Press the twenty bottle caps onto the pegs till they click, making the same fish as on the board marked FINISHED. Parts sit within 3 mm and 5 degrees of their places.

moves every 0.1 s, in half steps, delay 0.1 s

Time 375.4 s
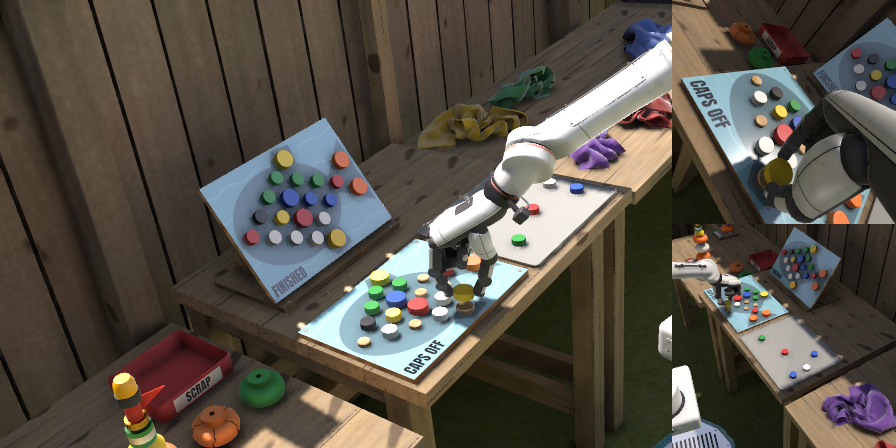C528 R527719576500600500402500521018t522539676i522594678m510563595r486559585l470558577e654612568

R502536499t501508498i501492498m500501496r500501496l500501497
R500532500t500506499i500494499
R501520502t500504499i500496499m500501500r499501499l500500499
R503510501t500503499i500497499m499500503r500500502l501499502
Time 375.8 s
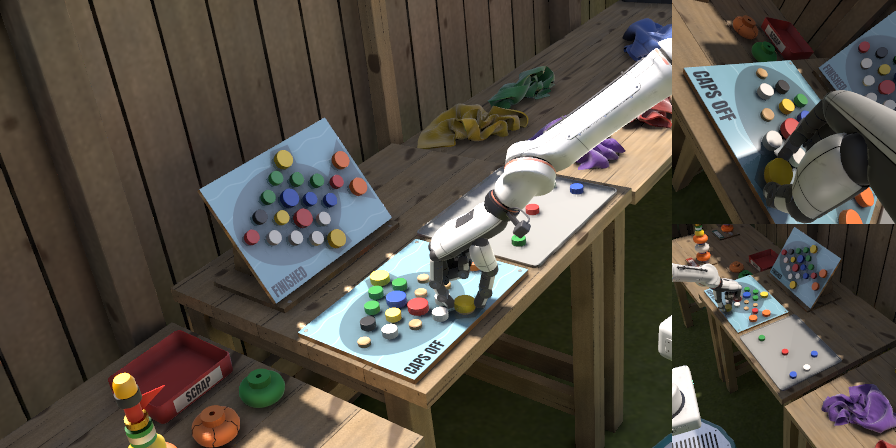C528 R527727576500600500402500521019t522538676i521594678m510563590r486560581l469559573e651612568

Rt500503500m499499505r500499504l501499504
Rt500502500i501498500m500499506r500499505l501499504
Rt500506499i501494499l501499503
Rt500503499i500497499m500500501r499500500l500500501
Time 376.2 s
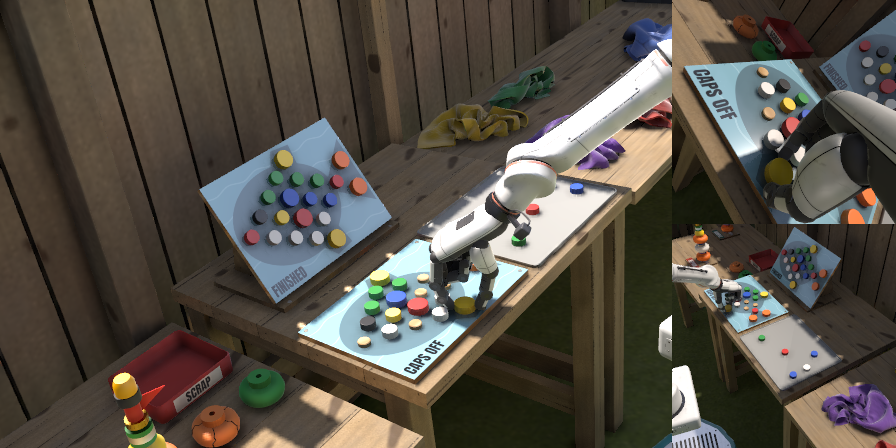C528 R527727576500600500402500521019t522538677i522594678m509562596r486559586l470557578e651612568

R503500501t500500499i499500500m500500497r500501497l500501498
Rt500499500i500501500l500501498
Rt500498500i500502500m500501498l500500498
Rt500498500i500503500
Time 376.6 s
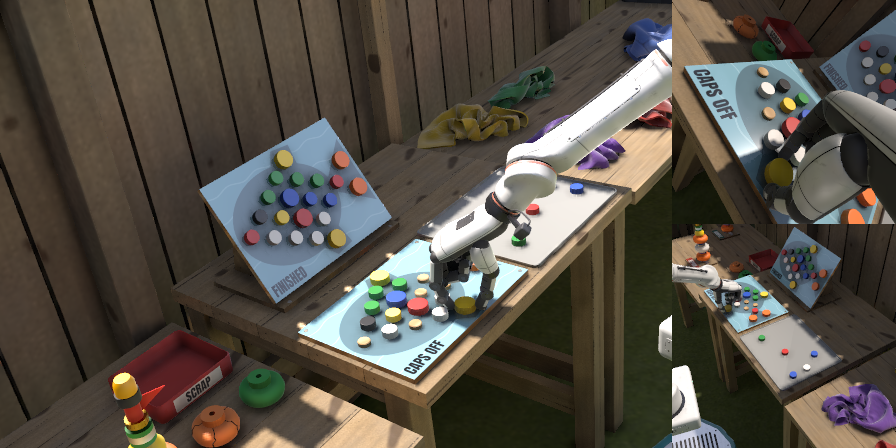C528 R527727576500600500402500521021t521536676i521595678m509562594r486560583l469558576e651612568

R501498502t500497500i500504500
R501488502t500495500i499505500
R503472501t500497500i499505500
R512464514500504500500i500503500m500499504r500499503l501499503
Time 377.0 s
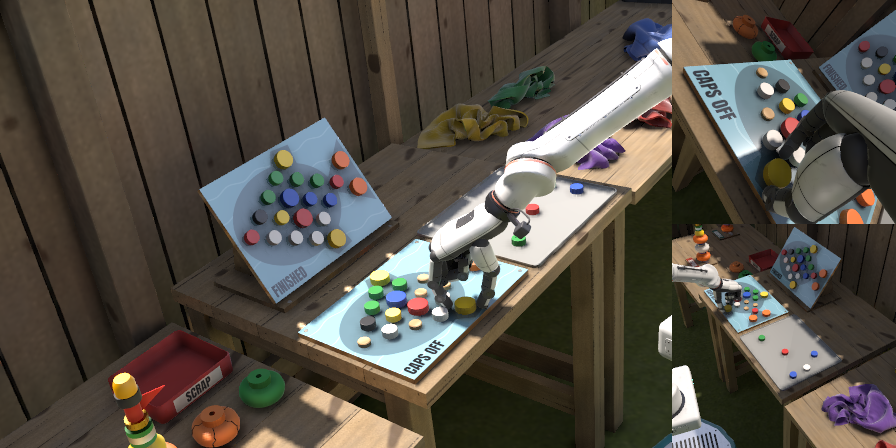C528 R527724576500600500402500521028t521532676i521600678m509563594r486560583l469557575e652612568

R530474538500512500500i500501500m499499507l501499506
R547484562500518500500m499500508r500496506l501500505
R558490579500524500500i500499500m500500507r500497505l500500504
R564490587500528500500m500500503r500498505
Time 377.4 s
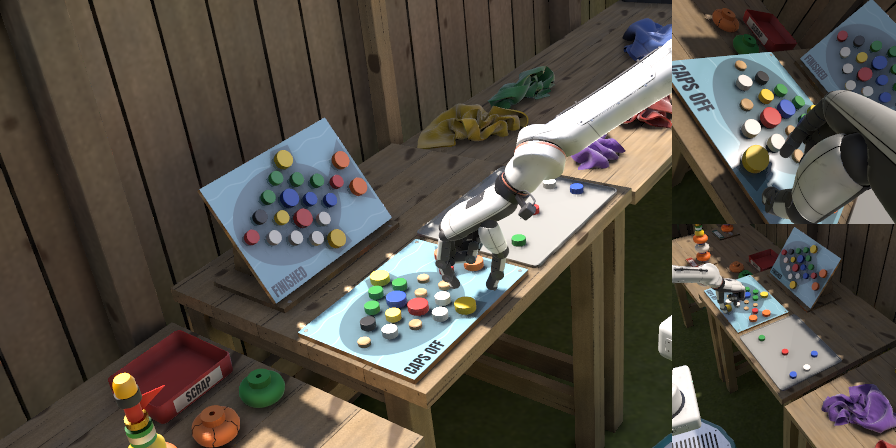C528 R534721585499600500405500530029t521532676i521602678m509562601r486557588l469557581e658611568

R565492589502528499500m500500503l500500502
R565494589502528499500m500500502r500501502l501500502
R567494588501528497500r500501502
R568496589501528497500r500501502l501499501
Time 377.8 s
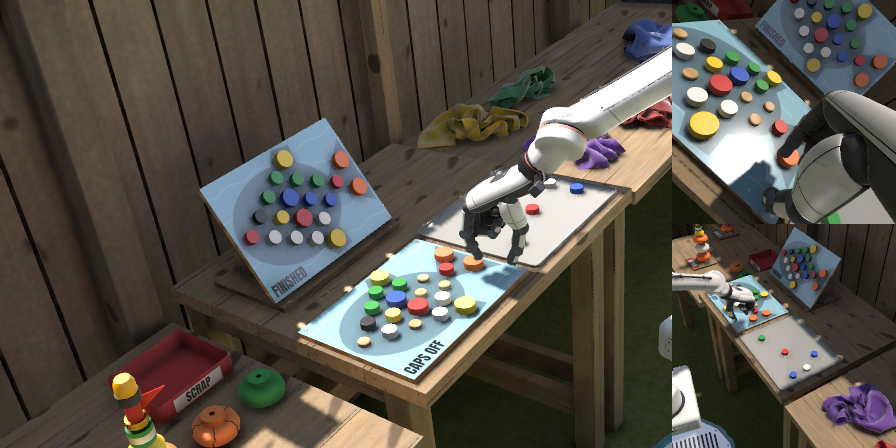C528 R548719604499600499413499550028t521532676i521602678m509561604r486556592l469557583e668611567

R566496591503528498500l500499501
R566498591503528498500
R568498589503528498500
R568500589503528498500
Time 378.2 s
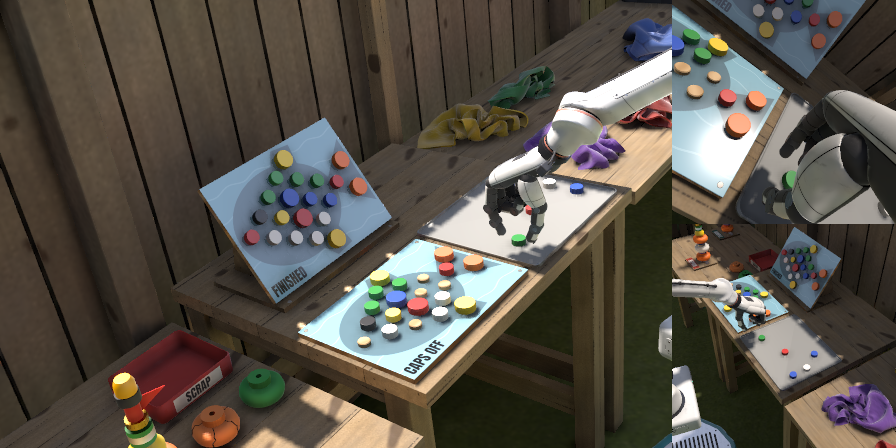C528 R562719623499600499425500566028t521532676i521601678m509561605r486557594l469556584e674611564

R566500591503528498500
R566500591502530499500
R565502589502530499500
R568504589503528498500
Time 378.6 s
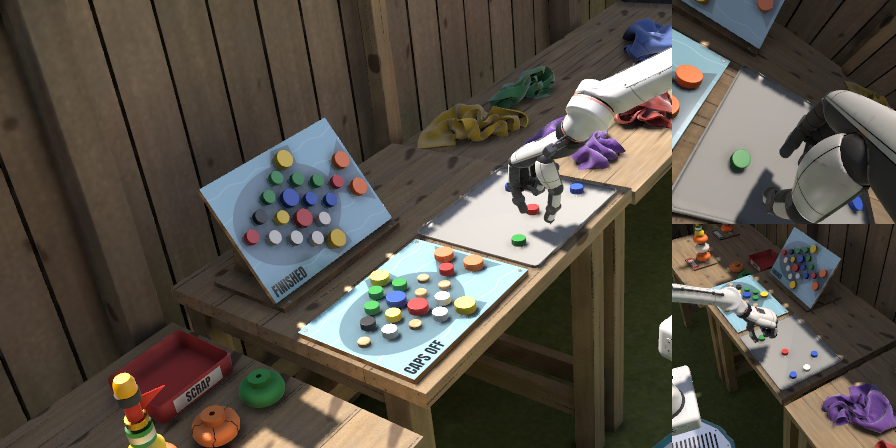C528 R575719642498600499441500581028t521532676i521601678m509561605r486557594l469556584e675611562

R568504589502528496500
R568504589502528496500
R566506591503528498500
R565508589503528498500
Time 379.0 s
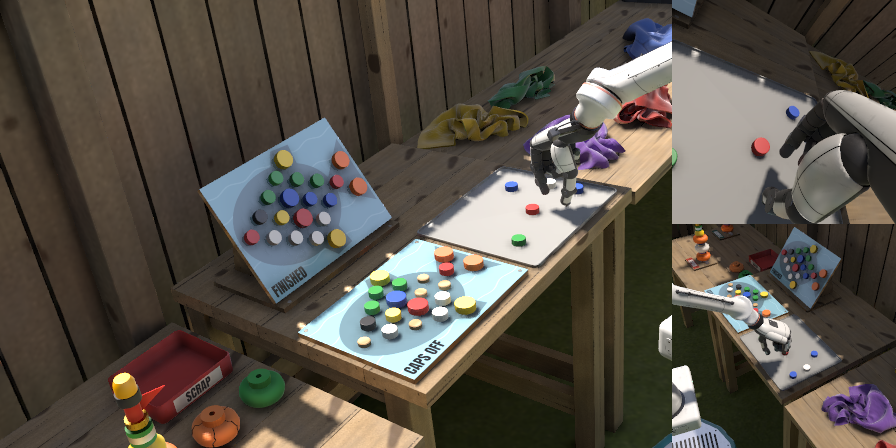C528 R591720663499600499461501592028t521532676i521601678m509561605r486557594l469556584e670611565

R566510591503530498500
R558512579503526498500
R547514562503520498500
R531510542503514498500
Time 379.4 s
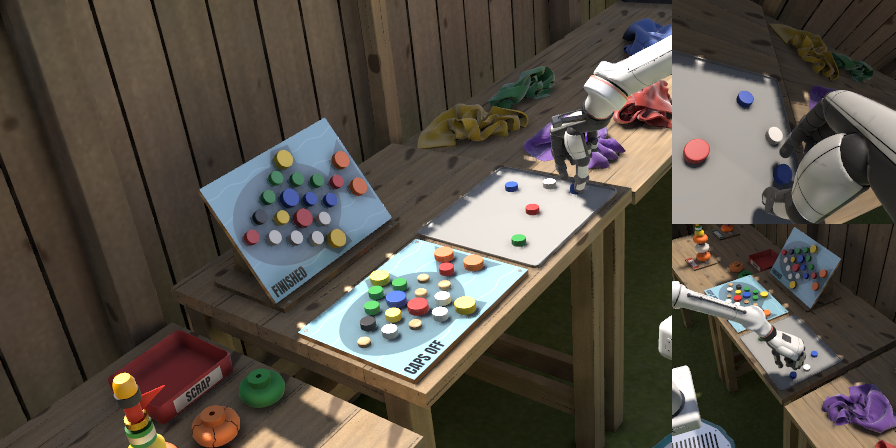C528 R603723679499600499478501598028t521532676i521601678m509561605r486557594l469556584e665611572

R515504519
hold
hold
hold
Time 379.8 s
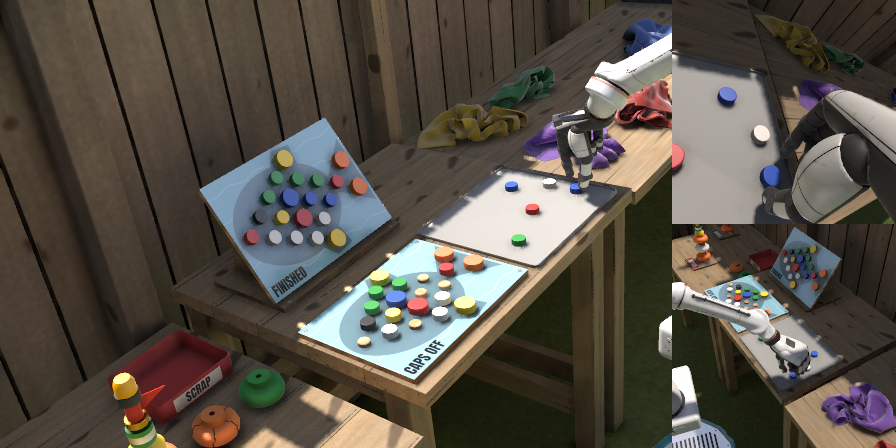C528 R605724682500600500481500598028t521532676i521601678m509561605r486557594l469556584e664611573

R500502500t500504500i500495500
R500504500
R502508499
R502510499t500500501
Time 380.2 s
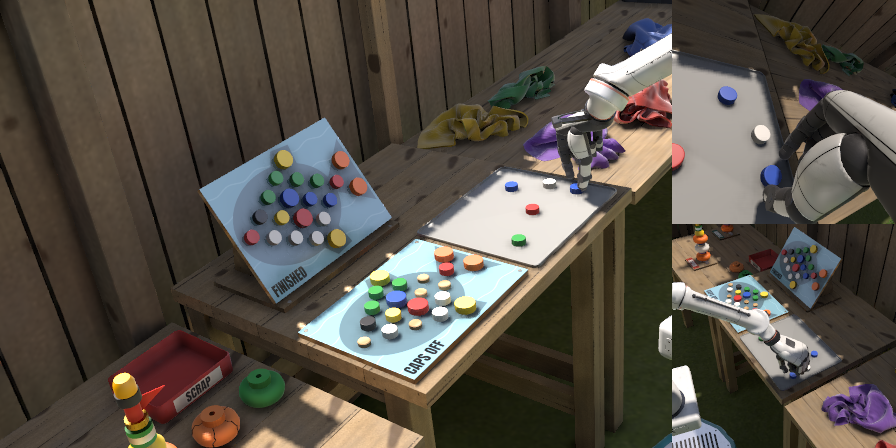C528 R605725682500600500481500598023t521535676i521598678m509561605r486557594l469556584e664611573

R502512499t500504500i500494499m500500499r500500498l501500499
R500512500t500499500i500499500m500500501r499500500l501500500
R500514500t500504499i500495499m500501500r500500499l501500499
R502514499t500499500i500502500m500501501r500500501l500500501
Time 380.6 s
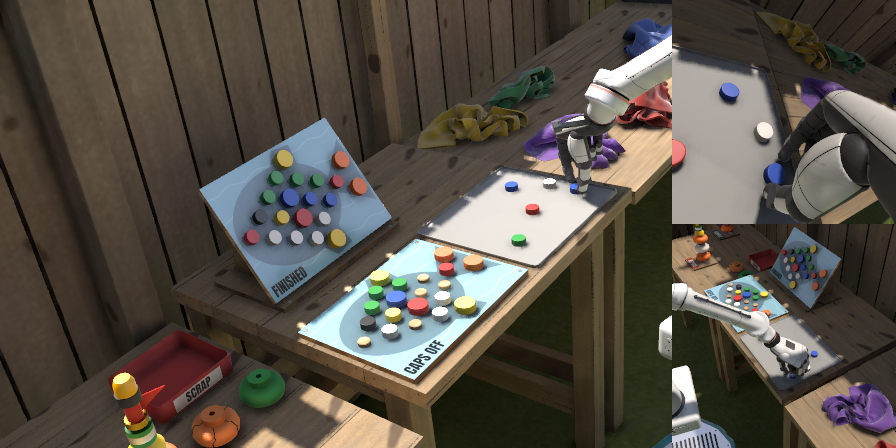C528 R605727682500600500481500598020t521537676i522595678m509561605r486557593l470556584e663611575

R502510499
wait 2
R502500499t500502500i500499500
R502498499t500506499i500494499m500499497r500501497l501500497
Rt501511498i501490498m500499495r500500496
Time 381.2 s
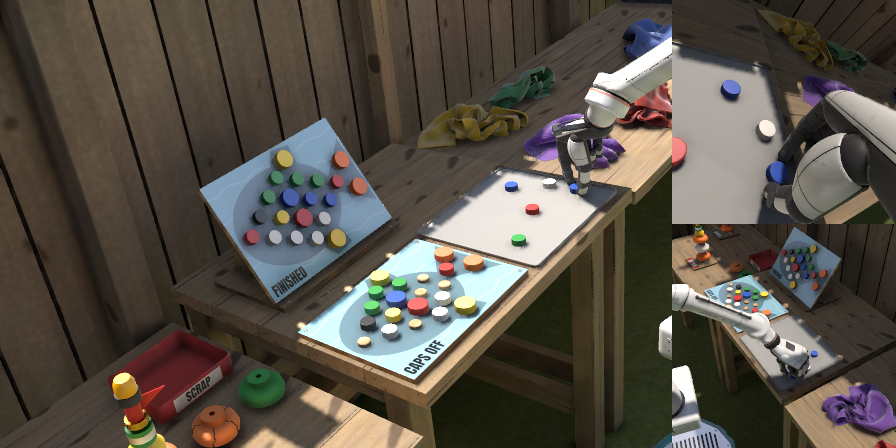C528 R605729682500600500481500598019t521538676i522595678m509562605r486557594l470556585e663611575

Rt501511498i501490498r500500496l501501496
Rt501509498i501492498m500500495r500500496l501501496
Rm500500495r500500496
Ri501492498r500500496l501501497
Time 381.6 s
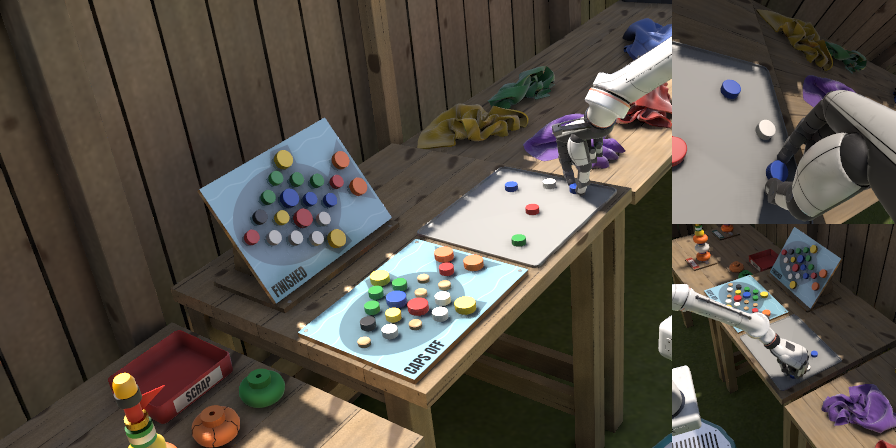C528 R605729682500600500481500598011t522543675i522590677m509562599r486557588l470557579e663611575

R503496501m500500496r500501496l500501497
R502480499t500508498i501491498m500500496r499501496l500501497
R498464497m500500496r499501496l500501497
R478464478500494500500m500501496r499501496l500501497
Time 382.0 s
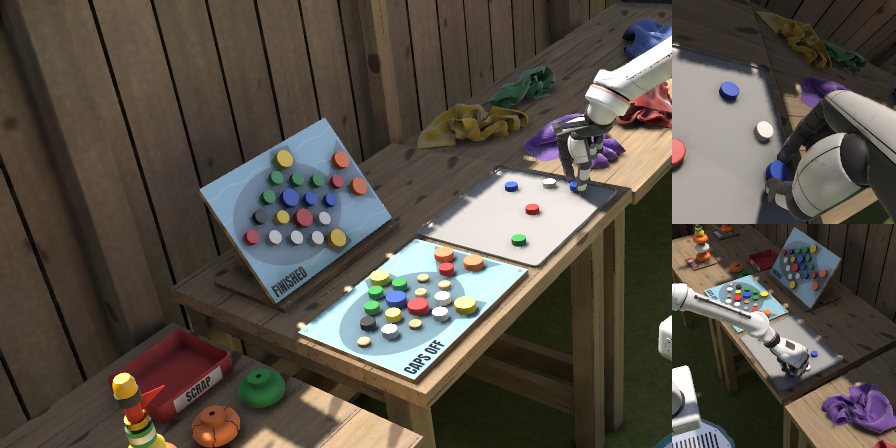C528 R605726682500600500481500598011t522544675i522590677m510562593r486558584l470558576e663611575

R458474456500486500500
R439478438500480500500t501509498m500502498r500502498l500501498
R427480428498476501500
R424484423498474501500
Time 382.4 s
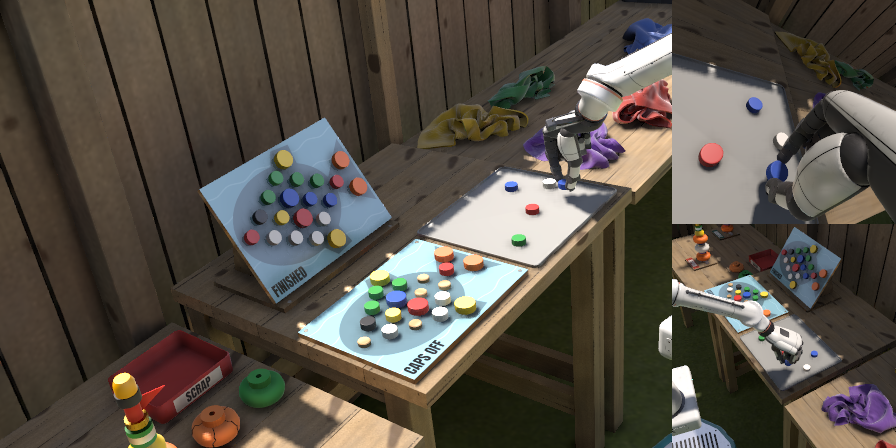C528 R595720672500600501471499596012t521544675i522590677m510563590r486559580l469559573e666611569

R423488422498474501500i501491498m500500499r499502499
R423490422498474501500
R423492422497474502500
R423494422497474502500
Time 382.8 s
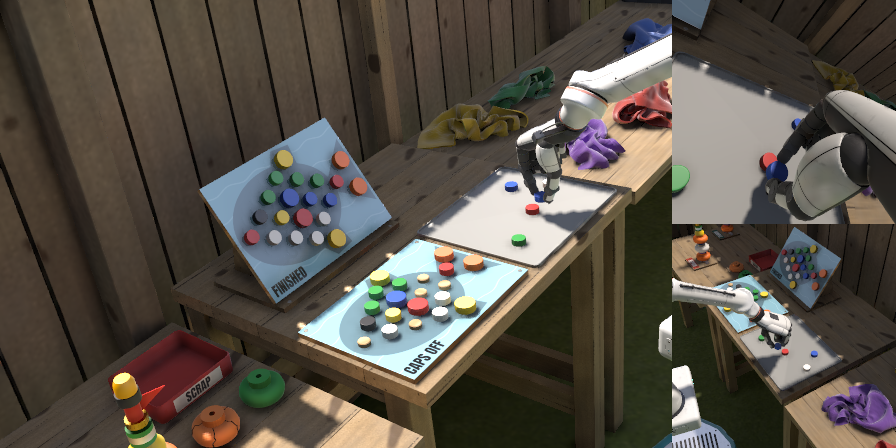C528 R576718653501600501451499587012t521544676i522590677m510564589r485561579l469560572e669611567

R422494420497474502500
R423496422498476501500
R423498422498474501500
R421500423497474502500
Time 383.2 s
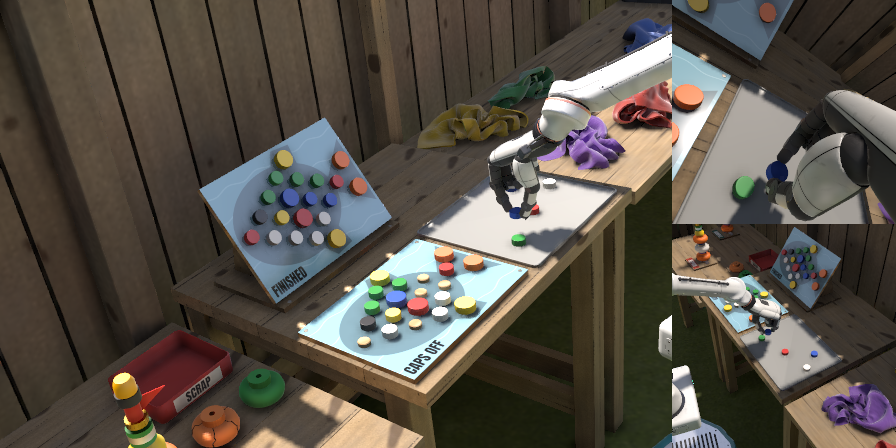C528 R561717639501600502438499578012t521544676i522590677m510564589r485561579l469560572e668611567

R423500422497476502500
R423500422497474502500
R423500422497474502500
R424502423497474502500
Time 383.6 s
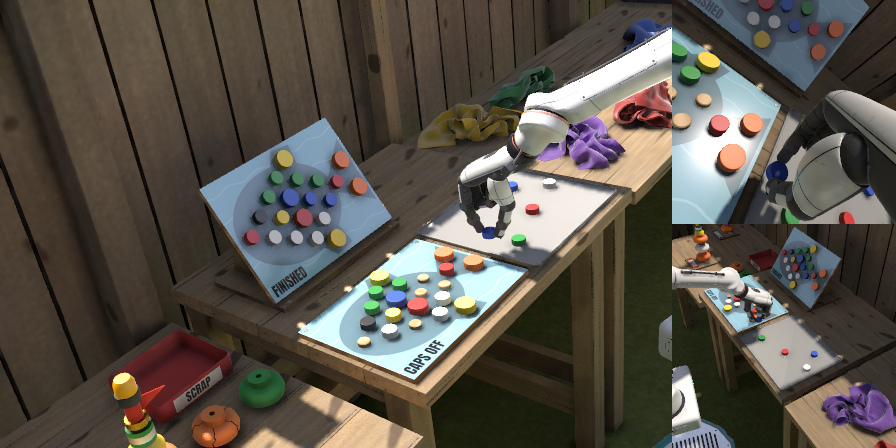C528 R542717620501600501423500563012t521544676i522590677m510564589r485561579l469560572e660611570

R424504423498474504500
R424506423498476504500
R426508427498476501500
R437508436498480501500
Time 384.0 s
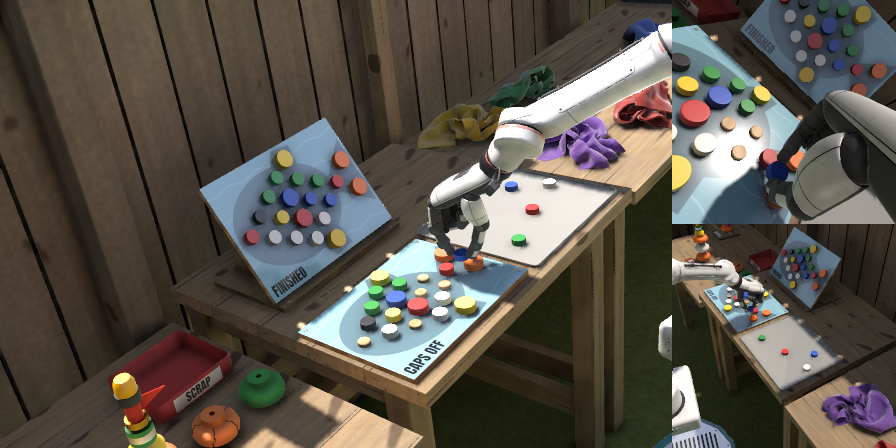C528 R526718604501600501412500548012t521544676i522590677m510564589r485561579l469560572e649613571

R454508454498484504500
R477504477
hold
hold
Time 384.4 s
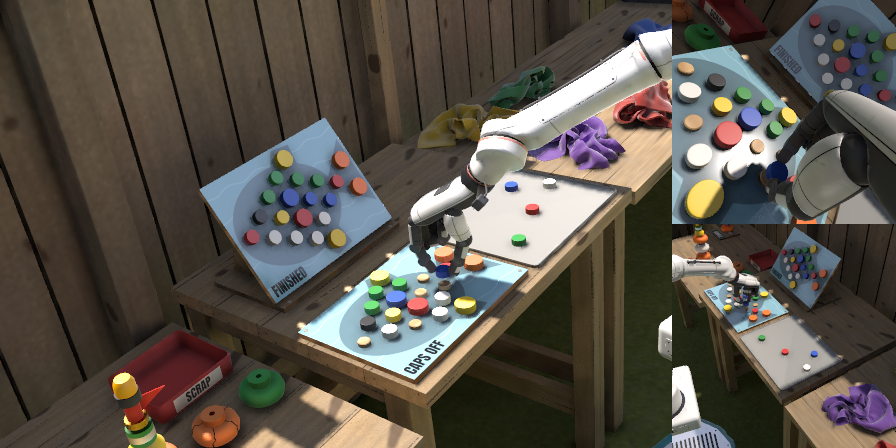C528 R519719597500600501409500542012t521544676i522590677m510564589r485561579l469560572e645614571

R503498501498500501500
hold
hold
R503516501
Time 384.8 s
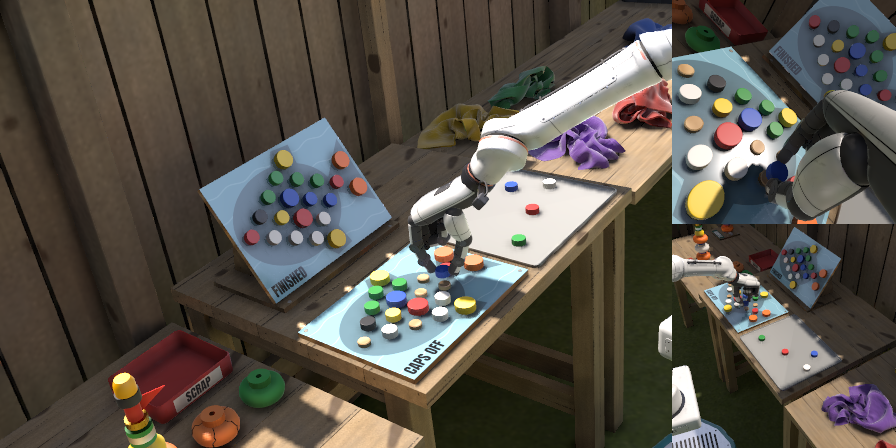C528 R519719597500600500409500542012t521544676i522590677m510564589r485561579l469560572e645614571

R503534501
R501538502
R501528502
R503514501
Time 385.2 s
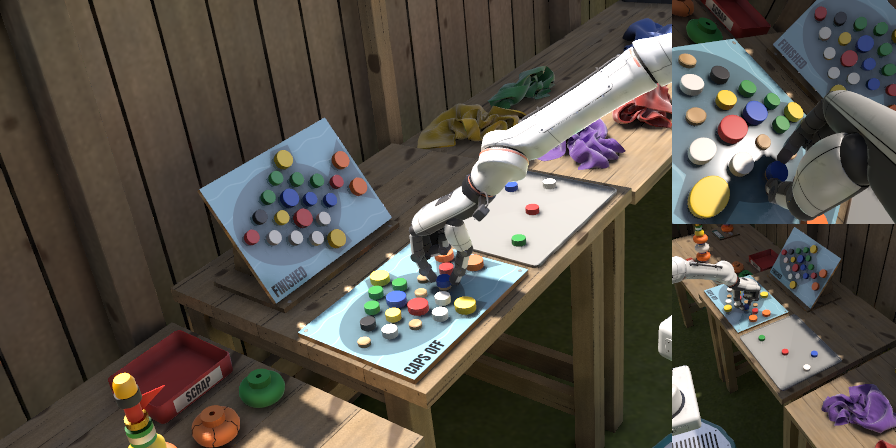C528 R519726598500600500409500542012t521544676i522590677m510564589r485561579l469560572e643615572

R503504501
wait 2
R502500499t501507498i501493498
Rt500502500i500498500
R503498501t500499500i500501500
Rt500499500
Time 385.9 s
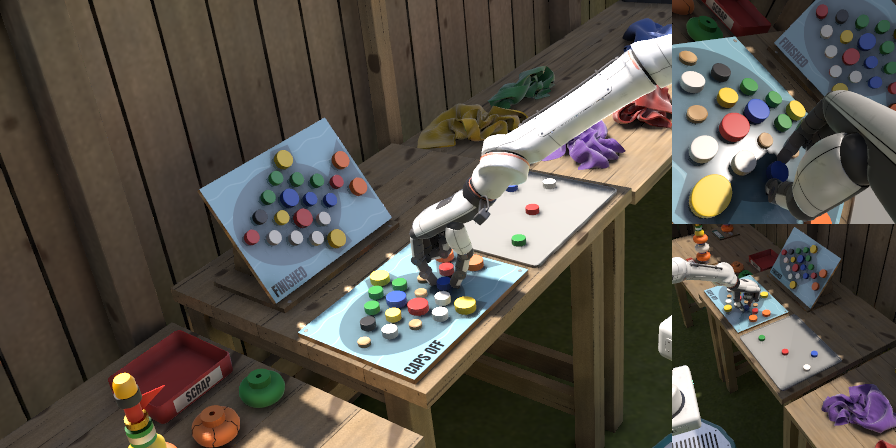C528 R519727597500600500409500542013t521543676i522590677m510564589r485561579l469560572e642615572

Rt500498500i500502500
R503496501t500498500i500502500
R502480499i500502500
R505464504t500498500i500502500m500499504r500499502l500499502
R522464519500506500500t501497500i500502500m500498509r501495505l500500505
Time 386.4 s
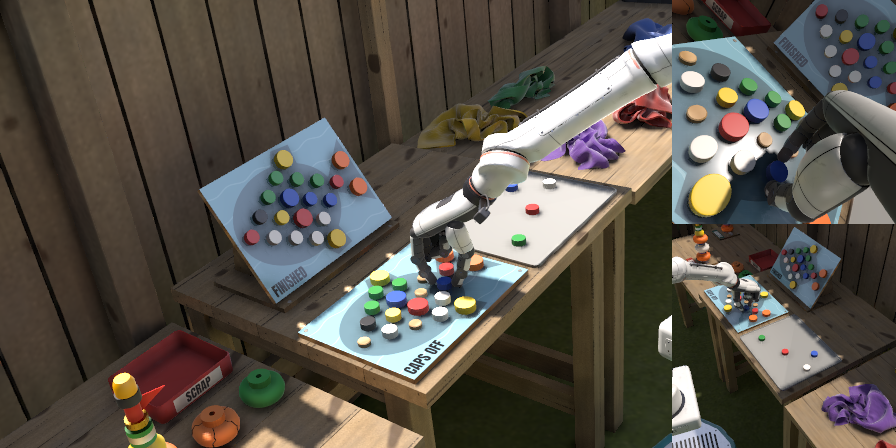C528 R520725597500600500409500542016t521540676i522593677m510564589r485561579l469560572e643615572

R545474537500514500500t500497501i499502501m499497511r500497508l501498505
R564484551500518500500m499499510r500499505l501497508
R575488561500522500500i500501500m499501507r500500504
R579492563500522500500m500502505r500500503l500500504
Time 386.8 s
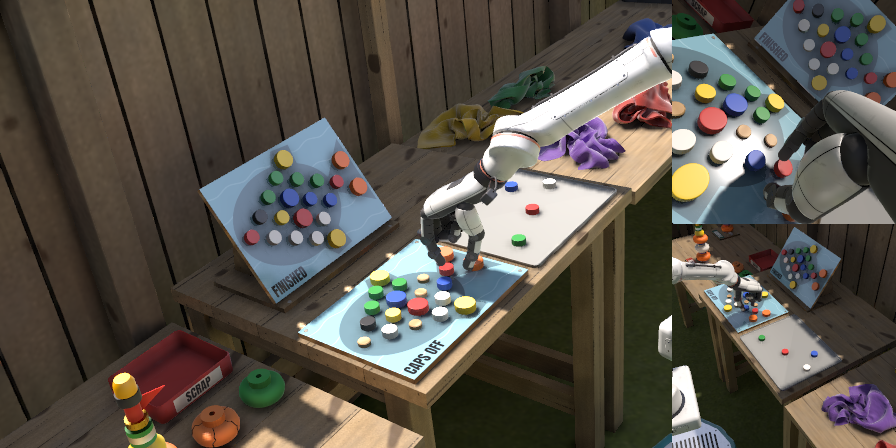C528 R528720604499600500413499549020t521537677i521596678m509560600r486557587l469557578e651612571

R579496563501522497500m500501503r500500503l501500503
R580500564501522497500m500500502r500500503
R578504566502524499500r500500503
R579510567502524499500r500500503l501499501
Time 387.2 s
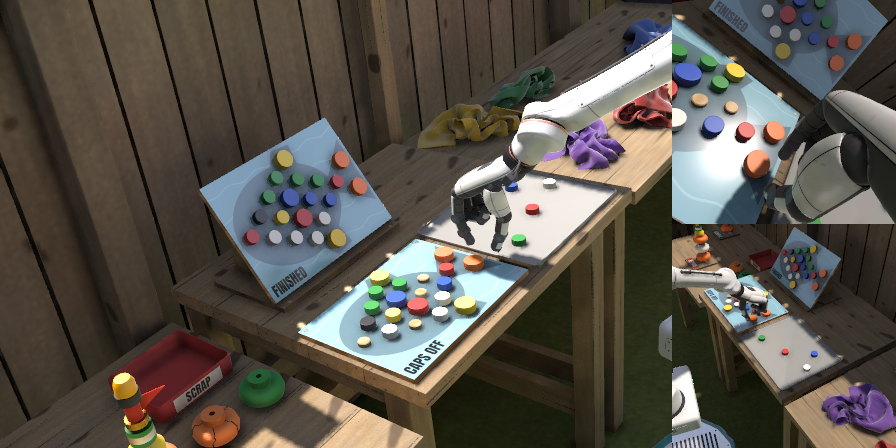C528 R544719618499600499422500563021t521537677i522596678m509562604r486557590l469556584e662611570

R577516564501522497500r500500503
R564518551502518496500
R546520536503514498500r500500501
R525512519502508499500
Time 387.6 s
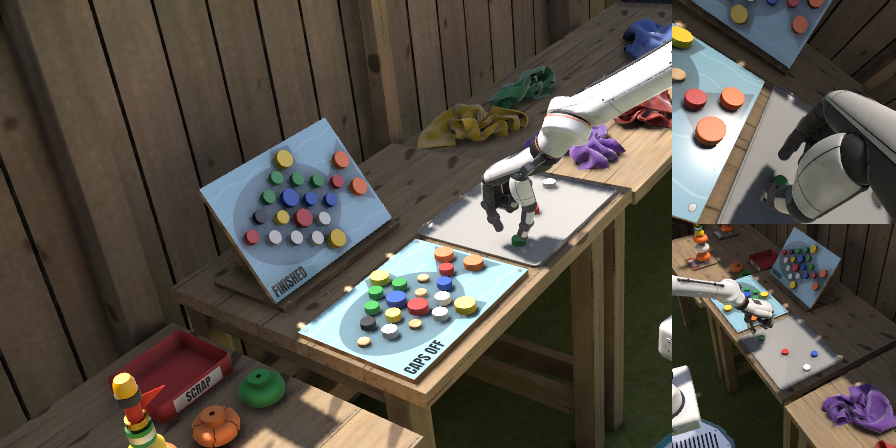C528 R560722631499600499433500574021t521537677i522596678m509561605r486557594l470555585e668611567

hold
hold
R500500500
R500502500
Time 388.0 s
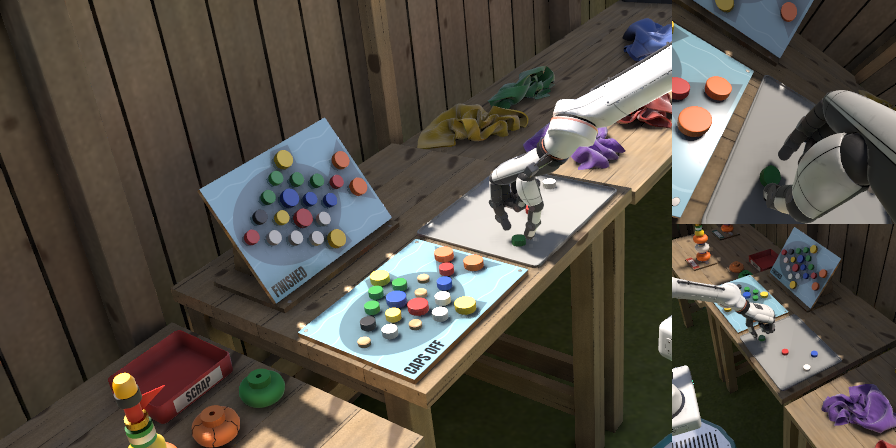C528 R563724633499600500436500577021t521537677i522596678m509561605r486557594l470555585e668611567

R502514499
R503524498
R502524499
R502516499
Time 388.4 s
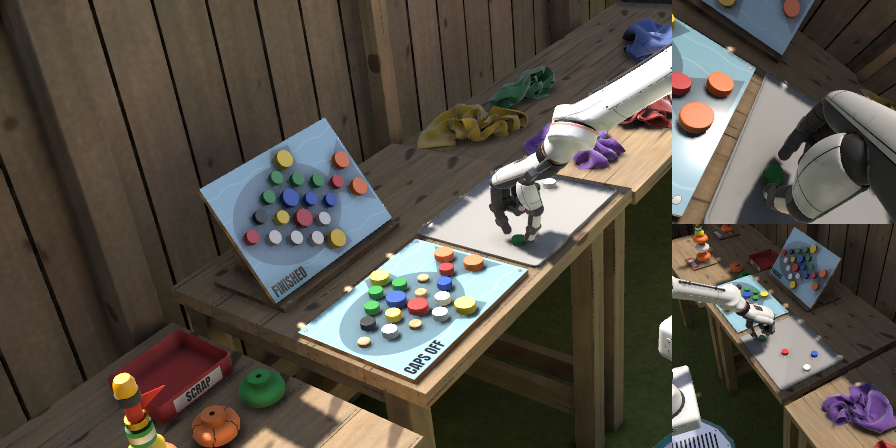C528 R563727633500600500436500577021t521537677i522596678m509561605r486557594l470555585e666611568

R502508499
hold
R501502502
hold
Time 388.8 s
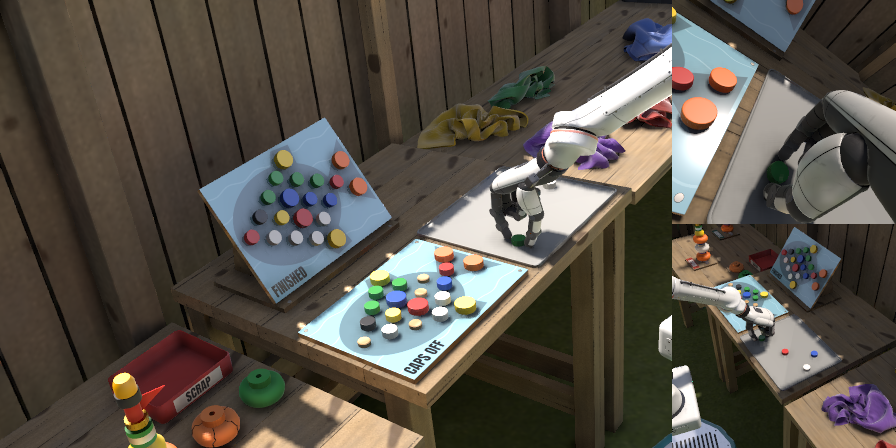C528 R563729633500600500436500577020t521537677i522596678m509561605r486557594l470555585e665611569

R503502501
Rt500502500
R503500501t500505500i499496500
R501498502
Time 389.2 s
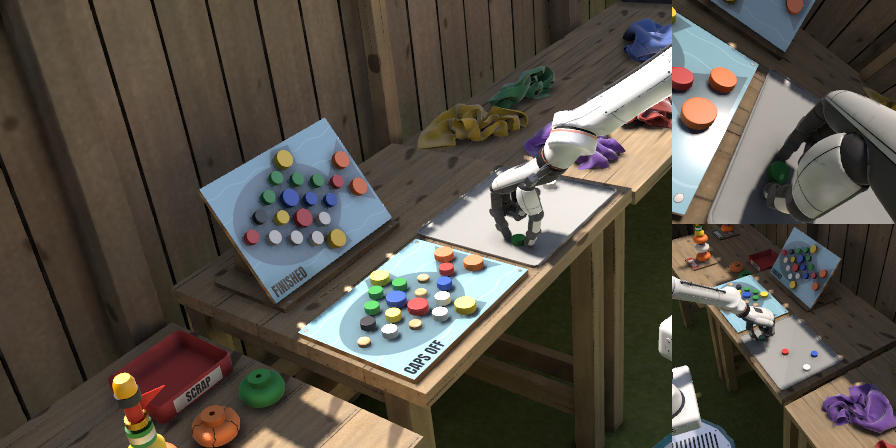C528 R563729633500600500436500577020t521538677i522596678m509561605r486557594l470555585e665611569

Rt500505500
Ri500495500
Rt500503499i500497499
Rt501507498i501493498m500500497r500500497l500501497
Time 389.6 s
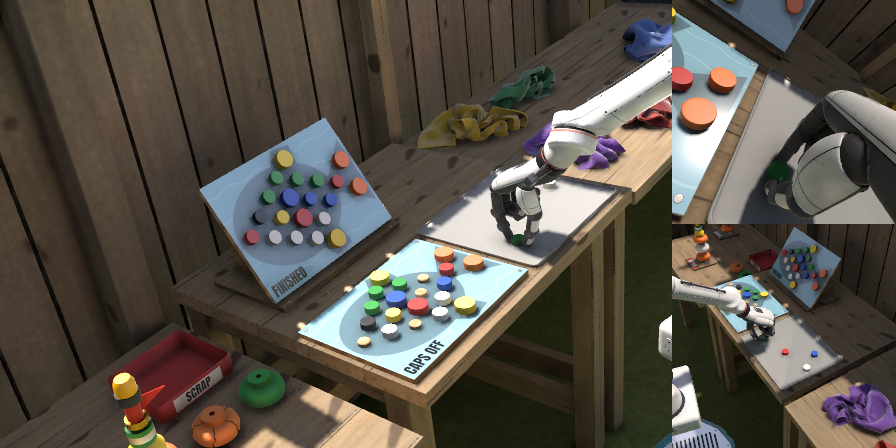C528 R562729633500600500436500577013t521542677i521591678m509561605r486557594l470555585e665611569

Rt501512497i502489497m500500495r500500496l501500496
R503496501t501512497i502489497r500500496l501501496
R503482501m500500495r500500496l501501496
R499466498500498500500m500500496r500500496l501501496
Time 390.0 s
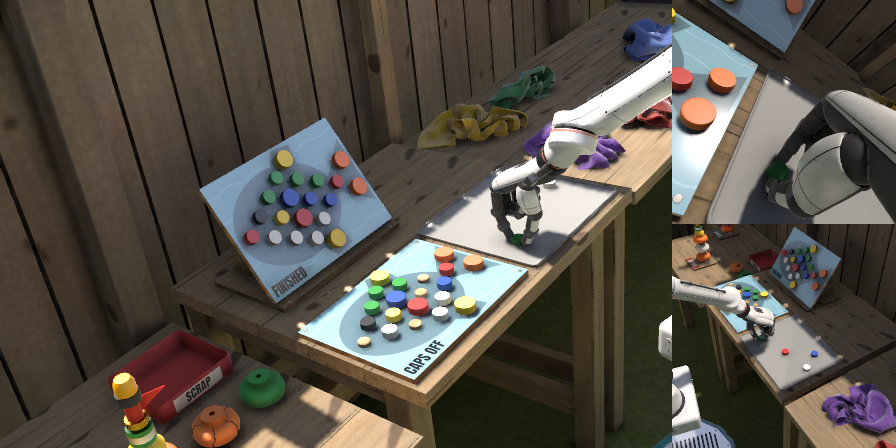C528 R563728633500600500436500577010t522544676i522590677m509562600r486557590l470556581e665611569

R478460488500490500500m500500496r500501496
R454462475500482500500m500500496r500501496l500501497
R429470463500474500500m500500496r500501496l500501497
R415476456500468500500m500500496r499501496l500501497
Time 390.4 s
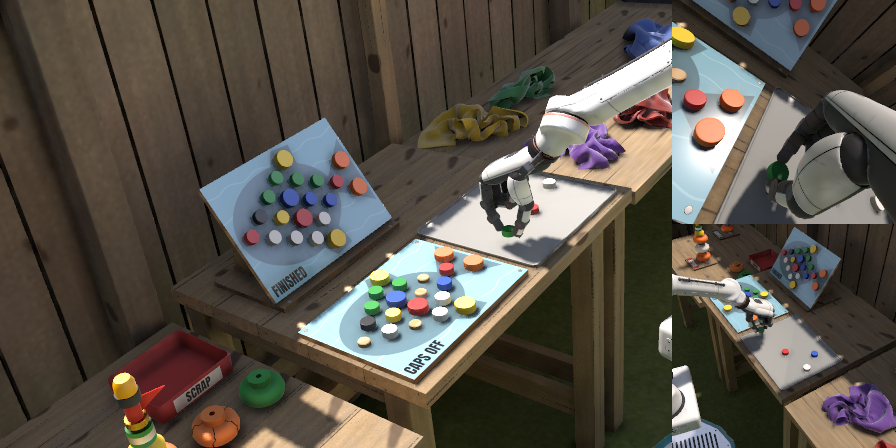C528 R556720629500600500429500570010t522544676i522590677m509562595r486558585l470557576e667611568

R408482453500466500500m500500496r499501496l500501497
R407488452498466501500
R406492450498466501500m500502498r500502498l500501498
R406496450498466501500
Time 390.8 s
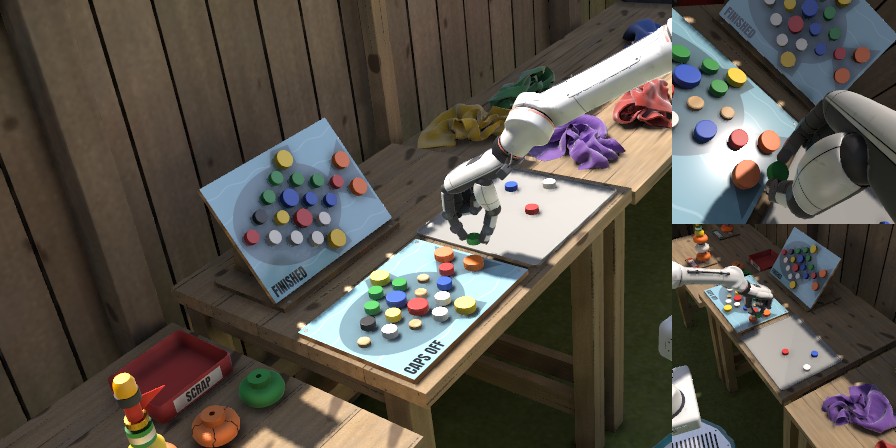C528 R533717618501600501412501548011t522544676i522590677m509562590r486559580l469559573e653612573

R406502450498466504500
R409508451498466504500m500501499r499502499
R425510461498472504500
R444510470498480504500
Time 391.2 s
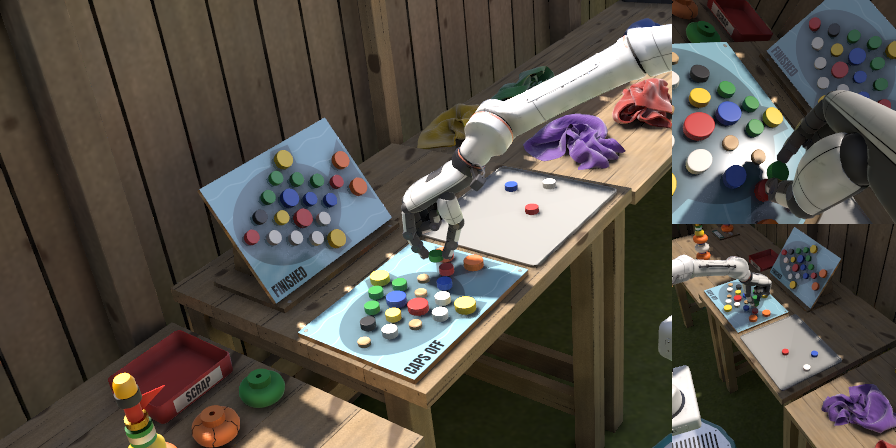C528 R515718609502600501404501527011t522544676i522590677m509564589r486561579l469559572e642615576

R470506484498488504500
hold
R503498501
hold
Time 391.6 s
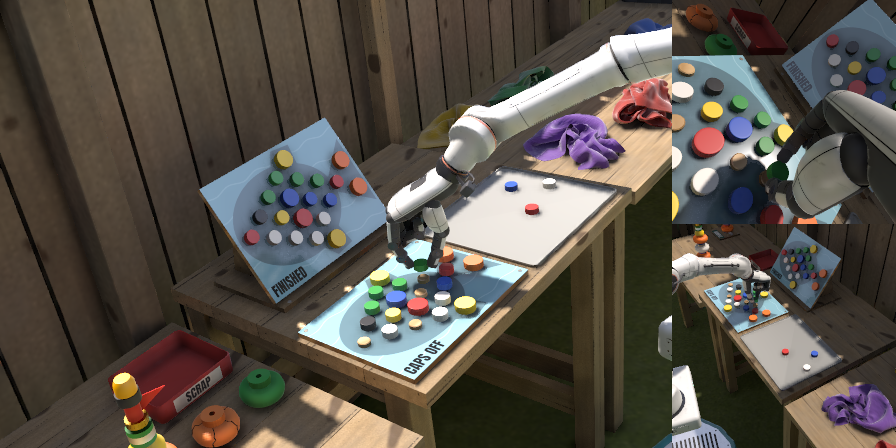C528 R509719606501600500402501520012t522544676i522590677m509564589r485561579l469559572e635618577

R503500501
R503514501
R503528501
R504536499
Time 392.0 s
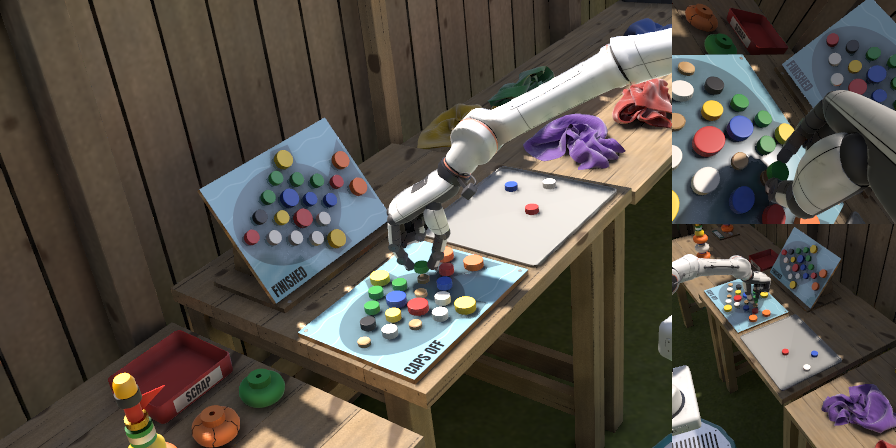C528 R509722606500600500402500520012t522544676i522590677m509564589r485561579l469559572e635618577

R504530499
R503516501
hold
hold
